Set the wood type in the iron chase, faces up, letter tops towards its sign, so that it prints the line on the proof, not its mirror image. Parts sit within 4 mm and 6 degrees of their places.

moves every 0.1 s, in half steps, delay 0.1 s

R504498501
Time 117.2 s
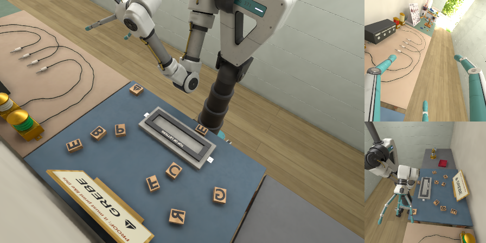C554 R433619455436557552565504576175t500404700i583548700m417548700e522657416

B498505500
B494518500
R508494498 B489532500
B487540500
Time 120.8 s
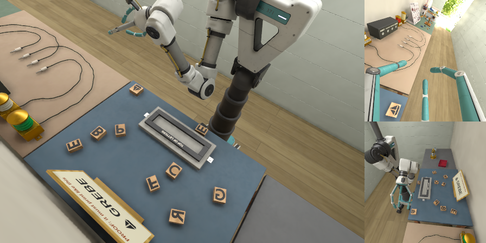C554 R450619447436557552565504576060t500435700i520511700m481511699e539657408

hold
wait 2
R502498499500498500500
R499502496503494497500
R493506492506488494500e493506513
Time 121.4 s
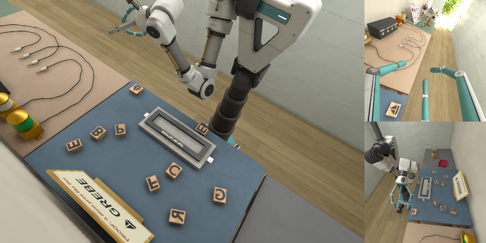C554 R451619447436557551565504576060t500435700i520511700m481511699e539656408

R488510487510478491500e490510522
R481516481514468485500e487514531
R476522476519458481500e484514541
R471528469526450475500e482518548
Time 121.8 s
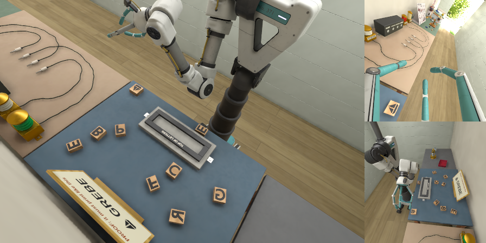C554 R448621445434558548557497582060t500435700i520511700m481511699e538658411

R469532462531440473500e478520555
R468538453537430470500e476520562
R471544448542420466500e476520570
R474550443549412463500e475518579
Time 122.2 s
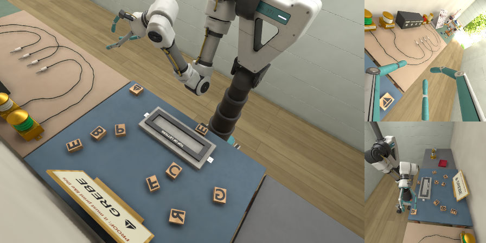C554 R443627438430561536527476593060t500435700i520511700m481511699e535661419

R481558439555404462500e473518588
R488566437561394462500e471516595
R496566440568388462500e467514603
R497560451576384468500e461508615
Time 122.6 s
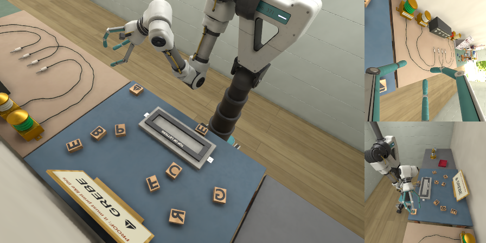C554 R438636427429568519472449581060t500435700i520511700m481511699e531664433

R495548466585382475500e451498629
R493538479591380482500
R494536489596378484500
R500540494598378484500
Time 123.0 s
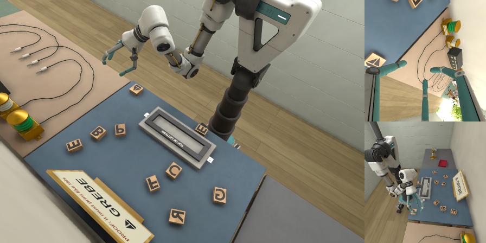C554 R437646420433574506428433518060t500435700i520511700m481511699e524665453

R504550492590382480500e434450643
R504558486568400476500e431440633
R504564480539424471500e430432618
R506566479518448465500e430428604
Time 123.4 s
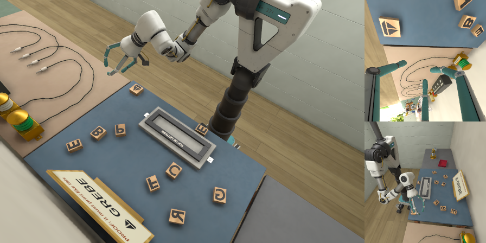C554 R437654418438578503436451440060t500435700i520511700m481511699e513658476

R515564483506464460500e435424592
R524558490504474459500e438422583
R533552498502480460500e444420576
R538546507502484460500e448420569
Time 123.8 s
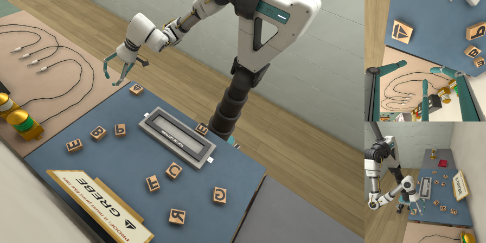C554 R439666415455589496446469422060t500435700i520511700m481511699e502646491

R542540512504490459500e454422561
R545532517504494461500e457424551
R544524520506496465500e464428545
R544518520504498467500e468434539
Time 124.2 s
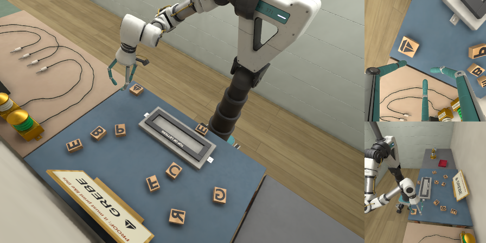C554 R447674416476597496446483417060t500435700i520511700m481511699e494633501

R540512521506500471500e473442534
R535508518505500475500e477450528
R530504516504500480500e484458522
R525502513503502484500e488466516
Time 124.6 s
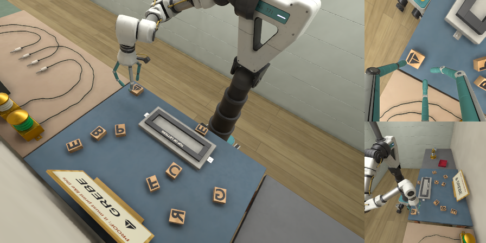C554 R454677420492600498445494417060t500435700i520511700m481511699e488623506

R518500509503502489500e492476513
R512498505
R507498502
hold
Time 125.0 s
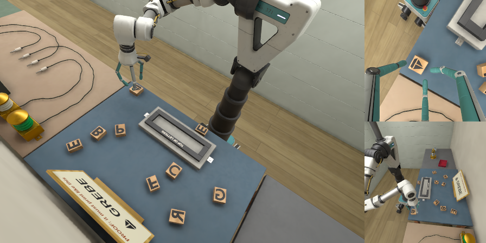C554 R457677422499600500444500417060t500435700i520511700m481511699e486619507

hold
R503524501e496478514
R503548501499500498500e496476514
R503556503
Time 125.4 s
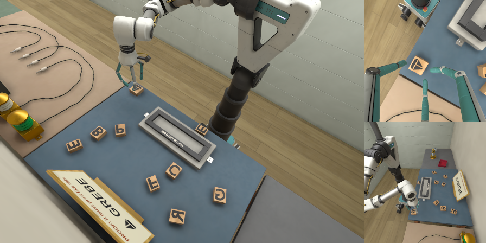C554 R458679422500600500444500417060t500435700i520511700m481511699e486618508

R503548501
R503534501
R504524499
R502514499
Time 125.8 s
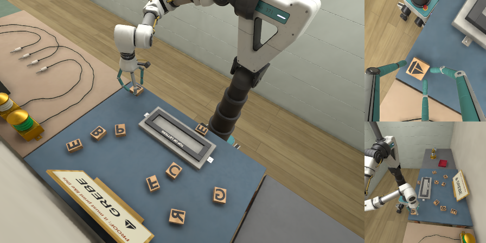C554 R458687422501600500444501417060t500435700i520511700m481511699e486617509

hold
hold
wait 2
Rt500509500i496498500m503498501
hold
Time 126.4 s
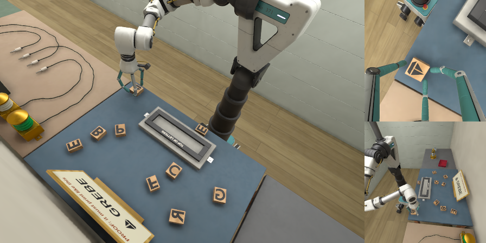C554 R457689422501600500444500417060t500435700i520511700m481511699e487618509

Rt500509501m503498501
Rt500509500i496498500m505498500
Ri496498500m505497499
Rt500507500i496497500m505497499
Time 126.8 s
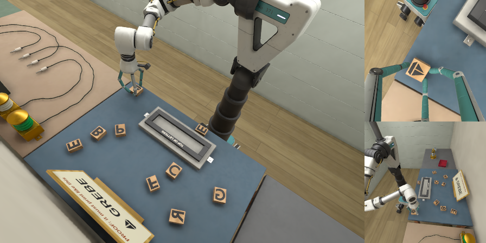C554 R457689422501600500444500417047t500446701i515509700m485509701e487618509

Rt500509500i497496500m505495499
Ri497494500m505494499
Ri497493499m504492498
Ri496491497m504491497
Ri495491497m504491497
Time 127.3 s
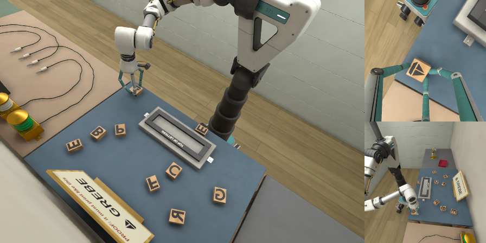C554 R457689422501600500444500417041t500448700i513509701m489509701e487618509

Rm504491497
hold
hold
R504482499
R505462496
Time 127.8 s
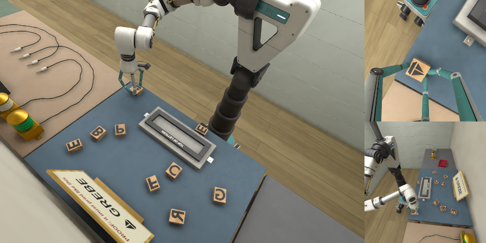C554 R457689422501600500444500417039t500447701i511507700m490507699e487618509

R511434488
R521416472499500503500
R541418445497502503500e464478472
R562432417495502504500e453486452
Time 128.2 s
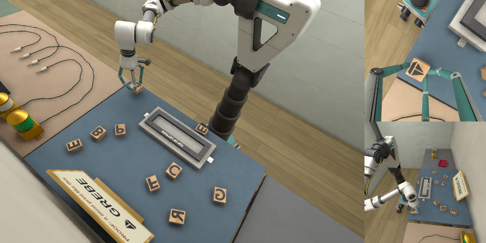C554 R459681421500600500444500417039t500446701i511507700m490507699e485616508

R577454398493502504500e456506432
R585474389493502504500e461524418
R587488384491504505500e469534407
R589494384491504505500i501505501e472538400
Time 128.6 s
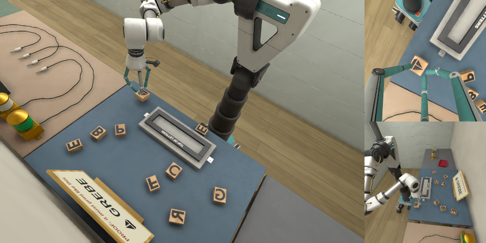C554 R469672406498600497443496418028t500455700i508501699m492500698e478617498

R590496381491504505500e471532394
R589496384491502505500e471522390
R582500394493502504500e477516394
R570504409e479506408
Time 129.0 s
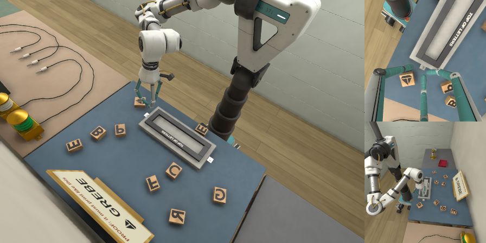C554 R483672387494600492442491419028t500456700i509505699m493499697e473623479

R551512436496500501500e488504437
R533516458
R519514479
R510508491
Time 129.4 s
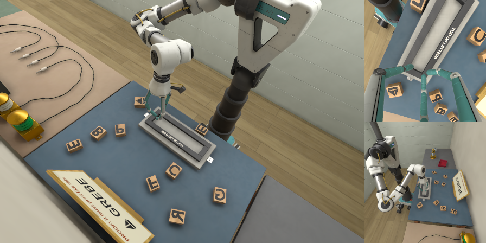C554 R491673374493599491441488420028t500456700i509506699m493499697e471625465

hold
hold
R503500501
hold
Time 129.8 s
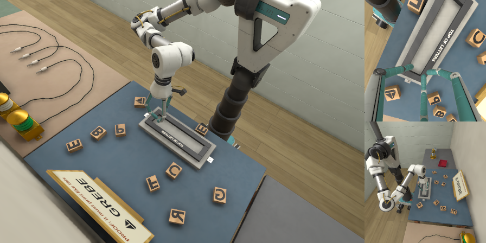C554 R492675373493599490442488420028t500456700i509506699m493499697e471626464

hold
hold
Rt500491500i503502499m497507501
hold
Rt500491500i504502500m496506501
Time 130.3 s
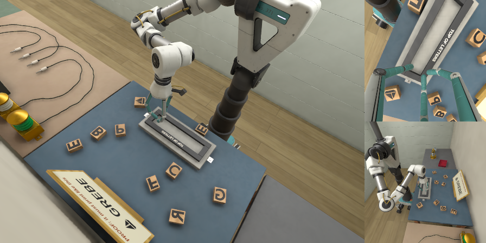C554 R492675373493599490442488420030t500454700i510506699m493501697e471626464

Rt500491500i505503501m495503501
Rt500491500i505503501m495503501
Rt500492500i505503501m495503501
Rt500494499i504502500m495503500
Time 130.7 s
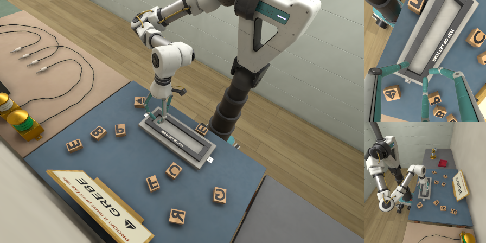C554 R492675373493599490442488420049t500441700i516509699m487508699e471626464

Rt500497499m496503500
Rm497502500
hold
hold
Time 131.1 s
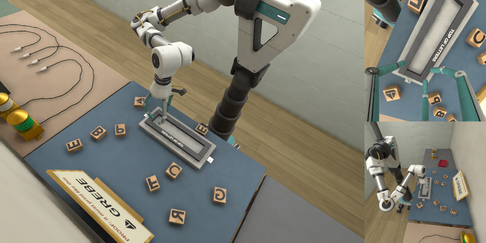C554 R492675373493599490442488420060t500435699i519511699m481511699e471626464

R495498510
R482498522500502500500
R463498541500506500500
R447498559501516497500
R434498569503536495500
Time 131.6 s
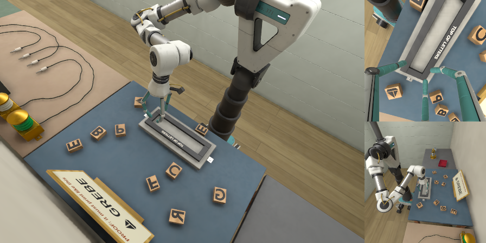C554 R490675376493599490441488420060t500435699i519511699m481511699e471624469

R427500575503556491500
R426500578505572490500
R428502577505580490500
R432504578505582490500
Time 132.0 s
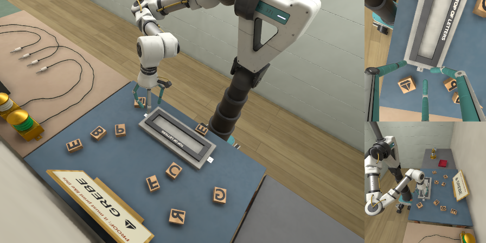C554 R478675388496600493422492438060t500435699i519511699m481511699e470617482

R436506575506580492500
R439512572506570494500
R445520566507556496500
R463526547505536496500
